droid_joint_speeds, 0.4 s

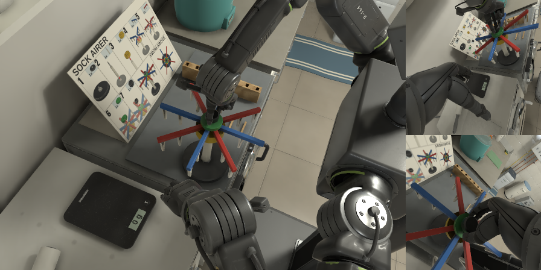R joints 134 -4 -124 98 129 -80 163, 413 21 263, -1 22 -98, 6 -97 -22, 35, tips 12 15 105, 20 62 106, 5 61 106, -8 34 47, -18 35 43. L joints 99 96 -67 134 108 -81 7, 337 306 344, -6 5 -100, -82 57 8, 81, tips 13 10 103, 18 -89 104, 3 -90 105, -11 -90 102, -24 -88 86. Torso joints 785. Base. Camera 264 512 939, 18 -52 -83, -91 -42 7

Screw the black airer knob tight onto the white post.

[0.05, 0.28, 0.11, 0.49, -0.85, 0.44, -1.37, 0.39, 0.002, -0.013, 0.000, 0.000, 0.018, 0.000, 0.002, 0.020, 0.000, 0.001, -0.001, 0.014, -0.001, -0.003, 0.014, 0.00, 0.00, 0.00, 0.00, 0.00, -0.01, 0.00, 0.00, 0.000, 0.000, 0.000, 0.000, 0.000, 0.000, 0.000, 0.000, 0.000, 0.000, 0.000, 0.000, 0.000, 0.000, 0.000, -0.001, 0.000, 0.000, 0.000]
